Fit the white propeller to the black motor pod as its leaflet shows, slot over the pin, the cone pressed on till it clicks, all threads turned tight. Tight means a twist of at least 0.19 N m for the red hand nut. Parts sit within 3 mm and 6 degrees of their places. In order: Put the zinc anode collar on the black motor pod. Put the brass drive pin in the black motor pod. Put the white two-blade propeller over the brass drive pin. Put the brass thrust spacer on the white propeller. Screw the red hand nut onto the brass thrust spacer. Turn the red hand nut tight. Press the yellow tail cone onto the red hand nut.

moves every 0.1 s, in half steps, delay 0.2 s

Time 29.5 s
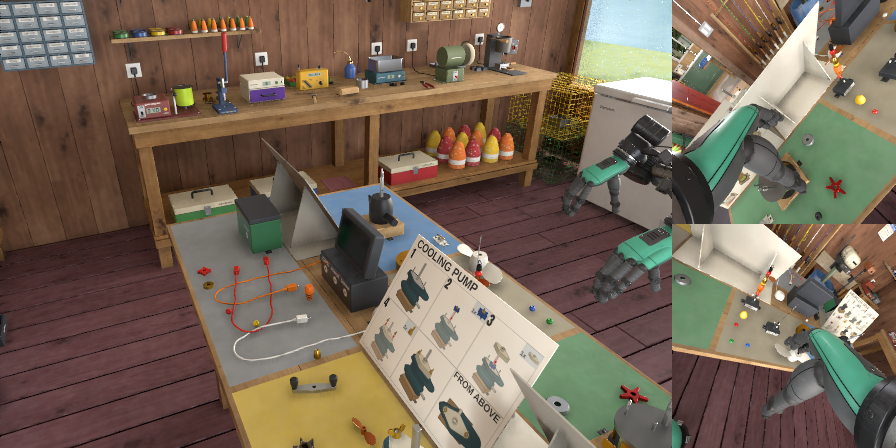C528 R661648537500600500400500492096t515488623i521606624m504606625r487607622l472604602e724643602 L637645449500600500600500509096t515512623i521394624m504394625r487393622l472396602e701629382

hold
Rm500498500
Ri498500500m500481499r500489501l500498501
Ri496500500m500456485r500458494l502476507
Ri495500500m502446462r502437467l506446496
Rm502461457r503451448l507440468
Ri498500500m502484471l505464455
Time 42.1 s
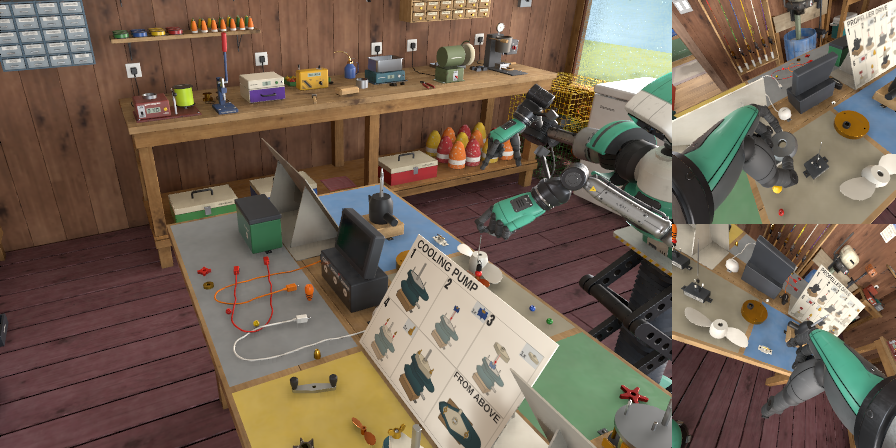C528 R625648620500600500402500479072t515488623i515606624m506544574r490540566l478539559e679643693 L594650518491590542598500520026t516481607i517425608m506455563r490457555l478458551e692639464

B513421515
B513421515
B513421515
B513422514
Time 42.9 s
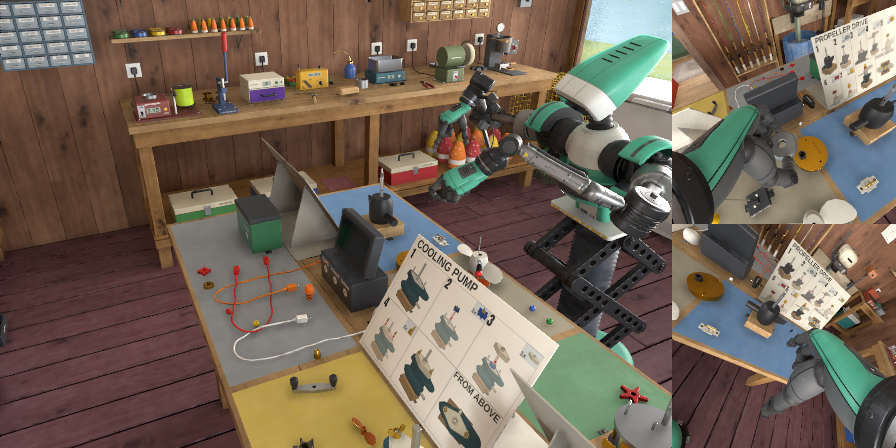C528 R597648670500600500404500471072t515488623i515606624m506544574r490540566l478539559e644643747 L574650565488590542596500528026t516481607i517425608m506455563r490457555l478458551e676639520

B511432513
B511434512
B510437511
B509440511
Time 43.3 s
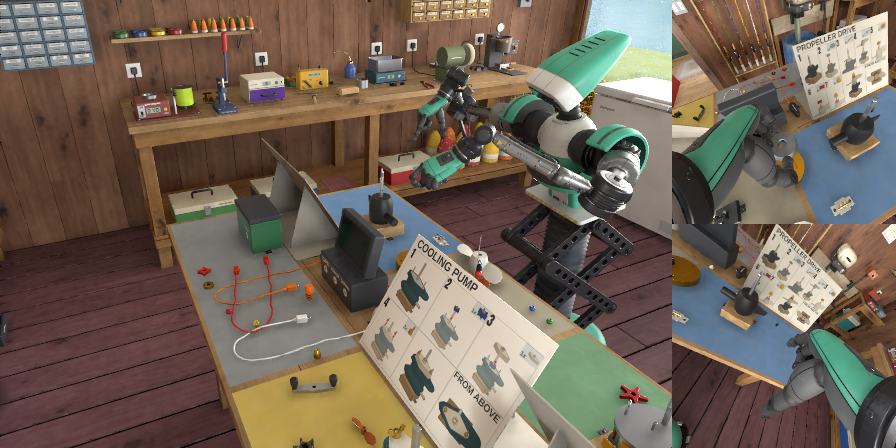C528 R584648689500600500406500467072t515488623i515606624m506544574r490540566l478539559e627643770 L565650584486590541595500532026t516481607i517425608m506455563r490457555l478458551e668639545

B509443511
B508447510
B508451509
B507455508
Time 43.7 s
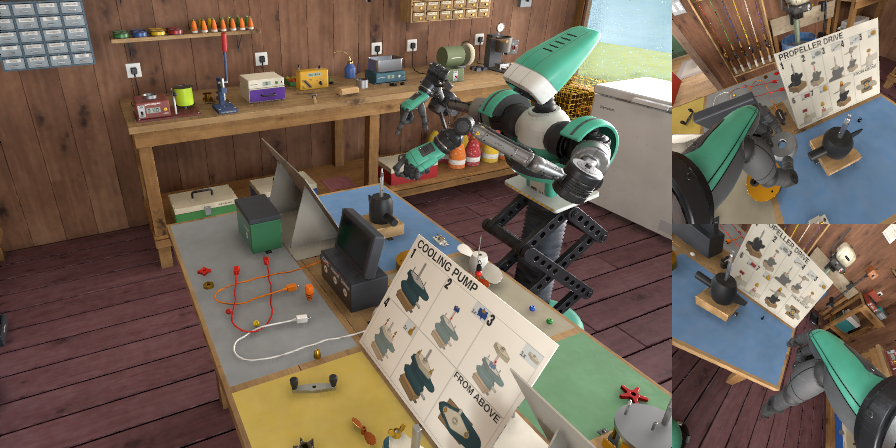C528 R571648708500600500407500464072t515488623i515606624m506544574r490540566l478539559e612643790 L556650602485590541594500535026t516481607i517425608m506455563r490457555l478458551e660639566

R502498498 B507459508
B505464507
B505469506
B504473505
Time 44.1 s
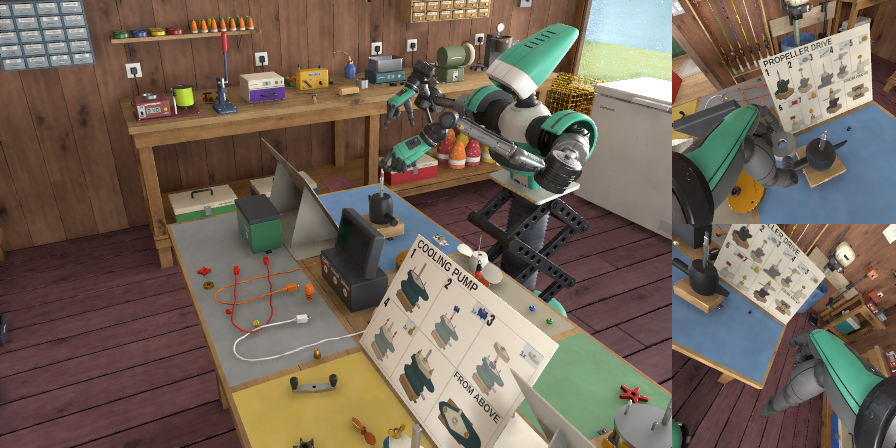C528 R561648722500600500408500462072t515488623i515606624m506544574r490540566l478539559e600643804 L548650616484590540593500537026t516481607i517425608m506455563r490457555l478458551e653639581

B503478504
B502483503
B502488502
Lt502488497 B501493501
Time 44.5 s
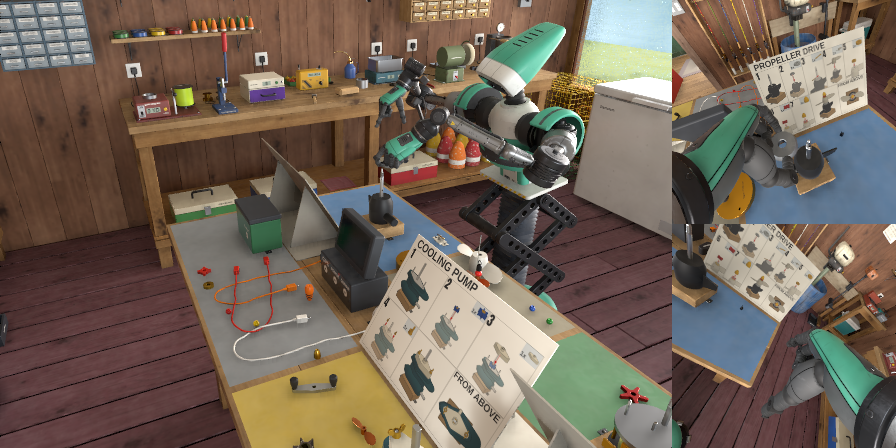C528 R553648731500600500408500460072t515488623i515606624m506544574r490540566l478539559e592643813 L543650625483590540592500539026t516481607i517425608m506455563r490457555l478458551e649639591

hold
hold
hold
hold
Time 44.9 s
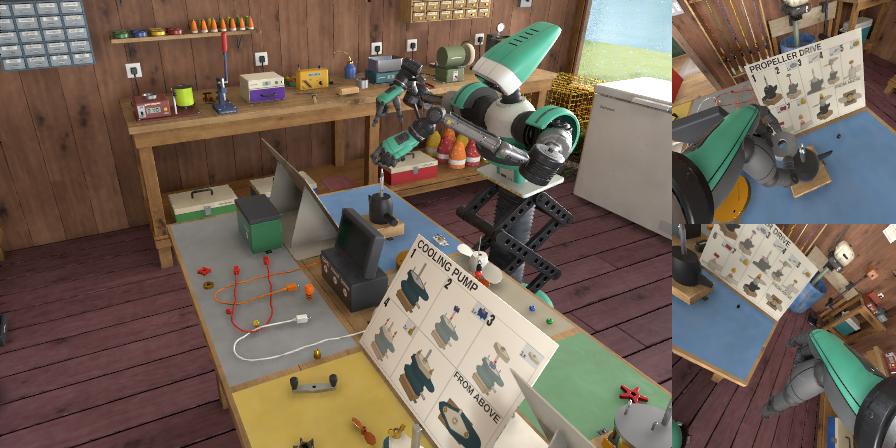C528 R552648734500600500408500460072t515488623i515606624m506544574r490540566l478539559e590643816 L541650627483590540592500539026t517481607i517425608m506455563r490457555l478458551e648639594

hold
hold
hold
L503506494
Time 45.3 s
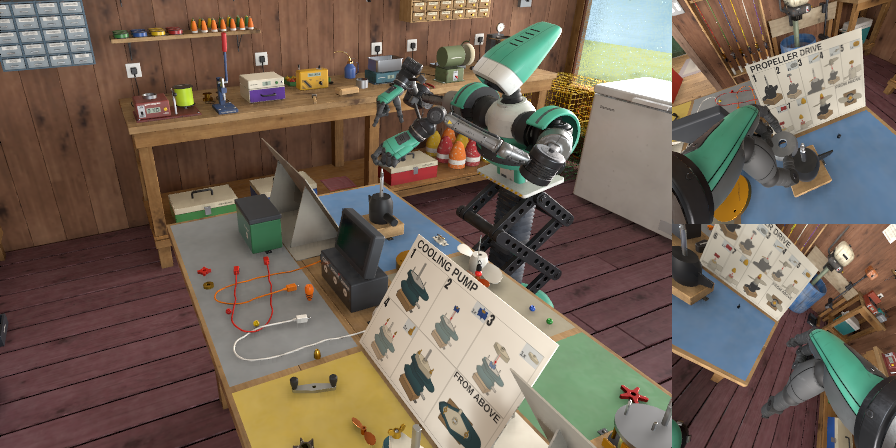C528 R552648734500600500408500460072t515488623i515606624m506544574r490540566l478539559e590643815 L541650627483590540592500539026t517481607i517425608m506455563r490457555l478458551e648639594

L505514490500498500500
L505516488
L503510492500498500500
L503506494
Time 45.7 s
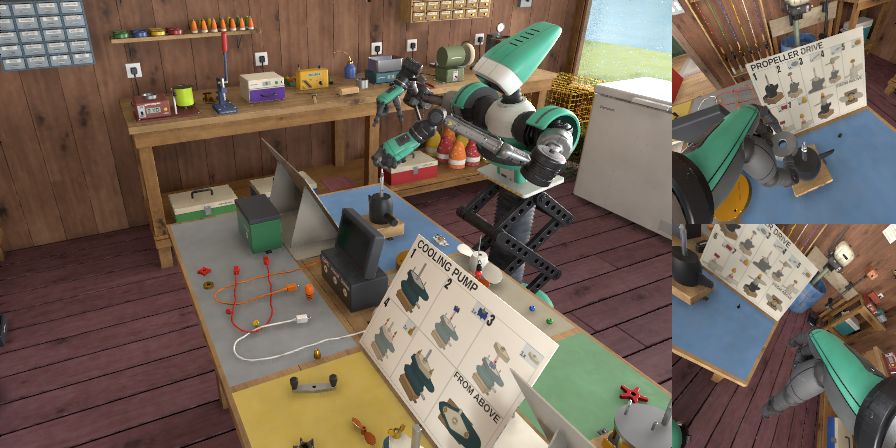C528 R552648734500600500408500460072t515488623i515606624m506544574r490540566l478539559e590643815 L542651626483590540592500539026t517481607i517425608m506455563r490457555l478458551e649640593

L502504496
L502502498
hold
hold
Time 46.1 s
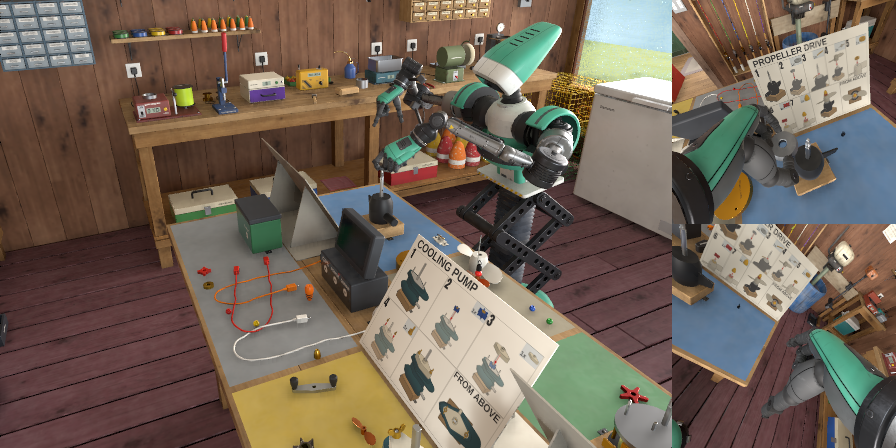C528 R552648734500600500408500460072t515488623i515606624m506544574r490540566l478539559e590643815 L542653624483590540592500540026t517481607i517425608m506455563r490457555l478458551e650641592

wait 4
L493498515
L486500529
L482500542t500488496
L482500542
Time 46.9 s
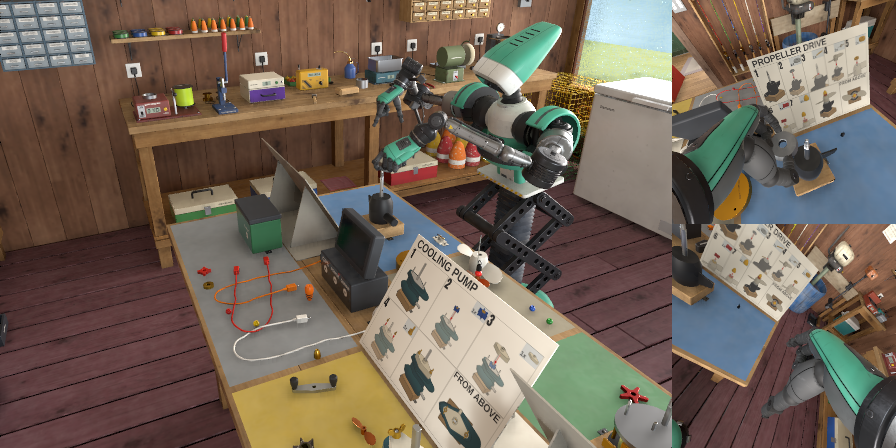C528 R552648733500600500408500460072t515488623i515606624m506544574r490540566l478539559e590643815 L542653625483590540592500540026t517481607i517425608m506455563r490457555l478458551e649641593

L487504535
L492512523
L497522512
L500530504
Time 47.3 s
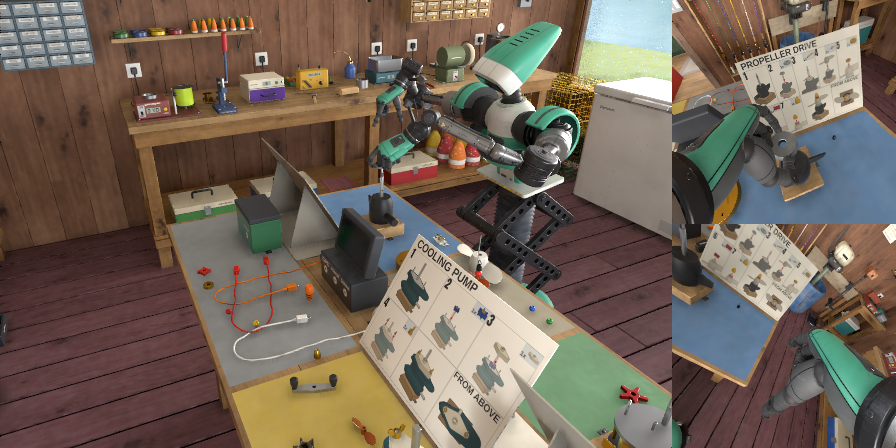C528 R552648734500600500408500460072t515488623i515606624m506544574r490540566l478539559e590643815 L538654633483590540592500540026t517481607i517425608m506455563r490457555l478458551e644641595

L502542500
L500548500e512516495
L500554500e512516495
L500552500
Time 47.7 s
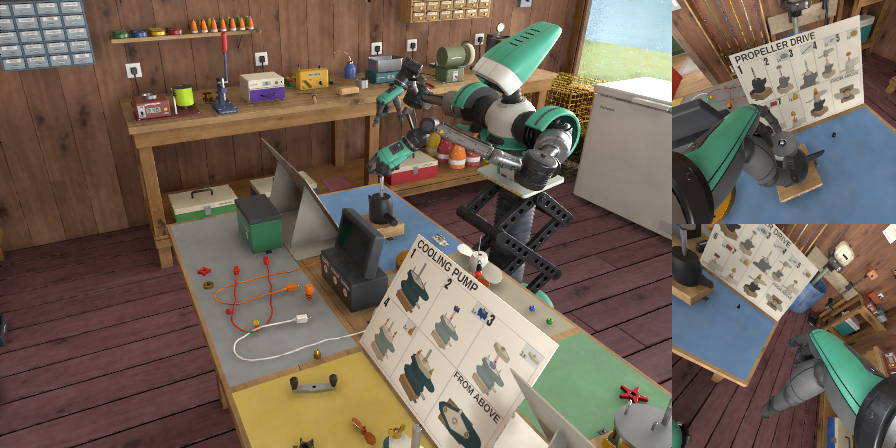C528 R552648733500600500408500460072t515488623i515606624m506544574r490540566l478539559e590643815 L538662634483590540592500540026t517481607i517425608m506455563r490457555l478458551e645644595

L502554500
L502552500
L502546500
L500538500
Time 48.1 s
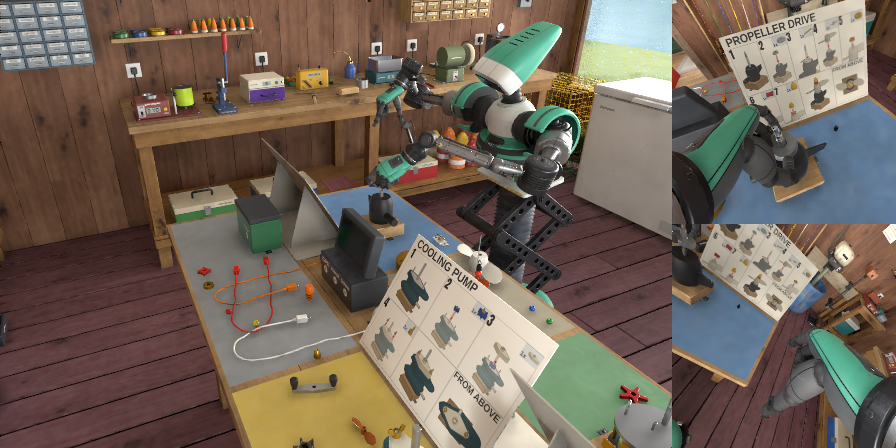C528 R552648734500600500408500460072t515488623i515606624m506544574r490540566l478539559e590643816 L538673634483590540592500540026t517481607i517425608m506455563r490457555l478458551e646647595

L500526500
L500518500
hold
L502502500
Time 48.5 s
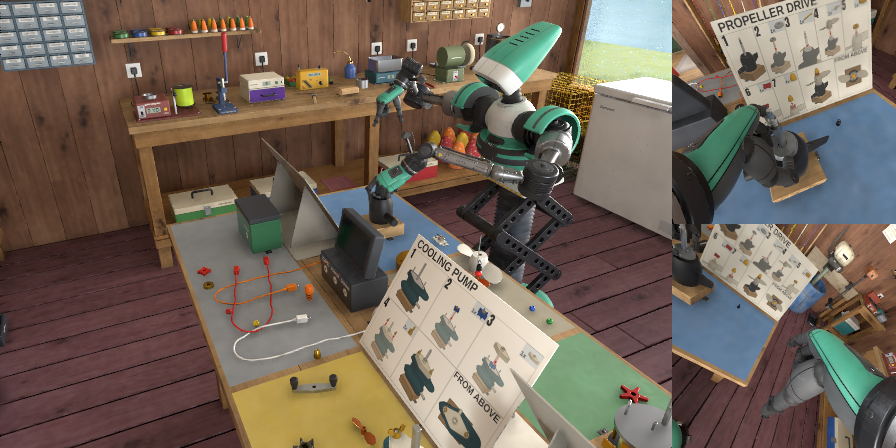C528 R552648734500600500408500460072t515488623i515606624m506544574r490540566l478539559e590643816 L538680634483590540592500540026t517481607i517425608m506455563r490457555l478458551e647651594

hold
hold
L500500500
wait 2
Lt500494498i501507498
Lt499500500i500501500
Lt500501500i500499500
Lt500502500i500498500
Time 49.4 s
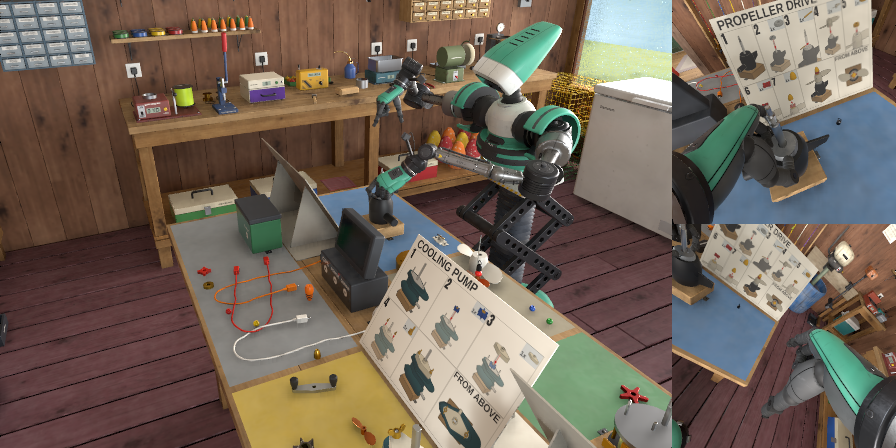C528 R552648734500600500408500460072t515488623i515606624m506544574r490540566l478539559e590643816 L538681634482590539592500540026t517481607i517425608m506455563r490457555l478458551e648651594

Lt500503501i500497500
Lt499503502i499497500
L500500500i499497501m500500502r500501501l500501501
Lm500501506r500501502
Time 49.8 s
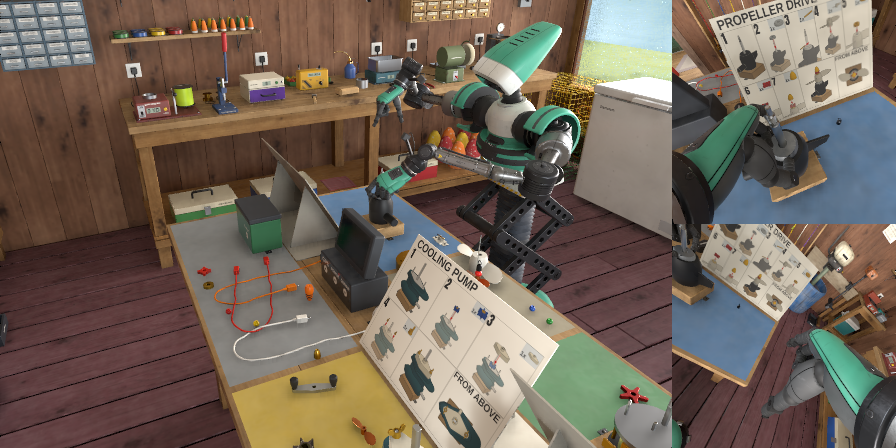C528 R552648734500600500408500460072t515488623i515606624m506544574r490540566l478539559e590643816 L538681634483590539592500540030t517484608i517422608m506455563r490457555l478458551e648651594

Ll500501501
Lt500502500r500500502l500500501
L504492496l501500501
L509474485t499502500r500500502l501500502
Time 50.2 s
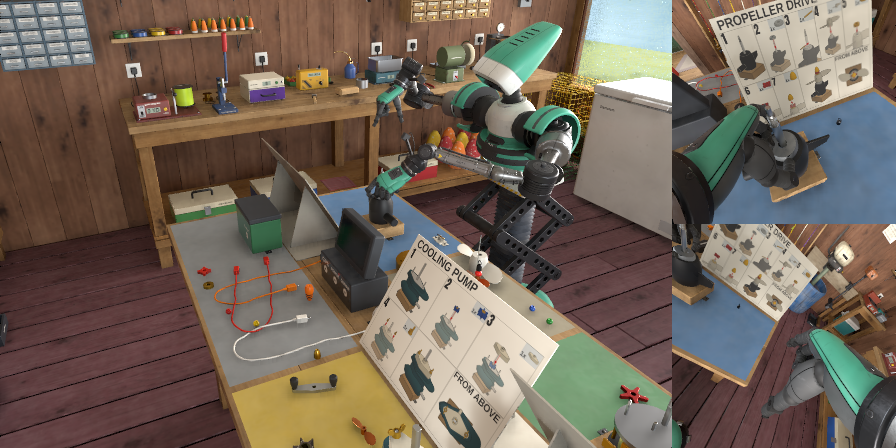C528 R552648734500600500408500460072t515488623i515606624m506544574r490540566l478539559e590643816 L538681634483590540592500540031t516484609i516420609m506456568r490458557l478459552e647651594

L519462462m500500501
L534466435t499500500m500500503r500500502e544482476
L556486427m500500504r500503504l500500502e566488470
L575510439496500498500i500501500l501502503e582496471
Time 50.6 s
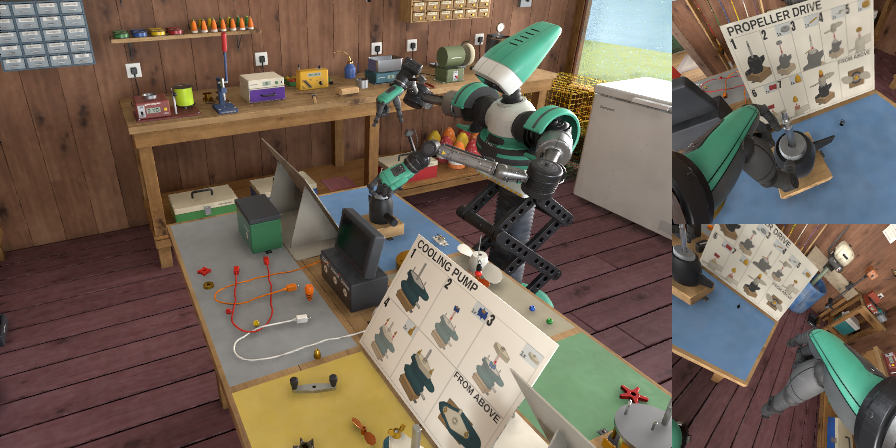C528 R552648734500600500408500460072t515488623i515606624m506544574r490540566l478539559e590643816 L540676629483590539591500540033t516486609i516420609m506456569r490458560l478459554e649650593

L589530460492500497500m500500502r500501504l501502503e586502476
L594544474490500495500r500500502l501501504e589498480
L595550482489500493500m500500501r500500502l500500503
L595552484491500493500r500500501
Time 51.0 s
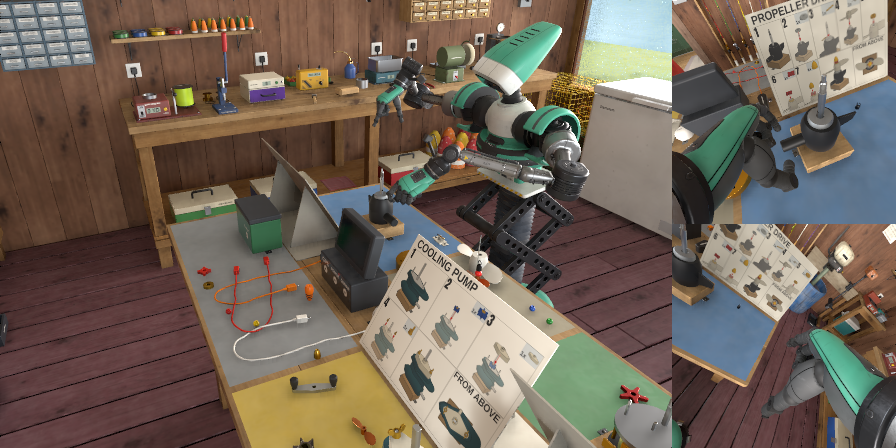C528 R552648733500600500408500460072t515488623i515606624m506544574r490540566l478539559e590643815 L556679618483592536591501541032t515486609i516421609m506456573r490460564l479461557e665649587

L593552486490500495500
L593554486490500495500
L587554486491500493500
L575552487491500493500
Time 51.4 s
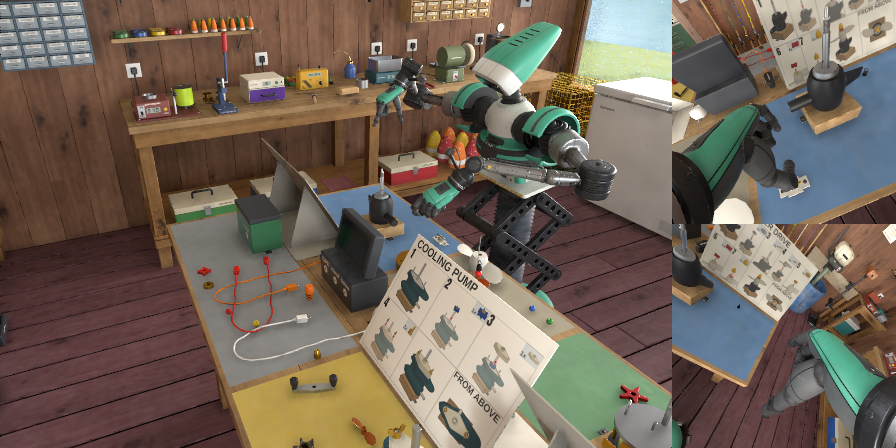C528 R552648733500600500408500460072t515488623i515606624m506544574r490540566l478539559e590643815 L575689614486595528591501541032t515486609i516421609m506456574r490460566l479461559e683648585

L553544491
L530534495496502498500
L514524499498500498500
L506516499498500498500
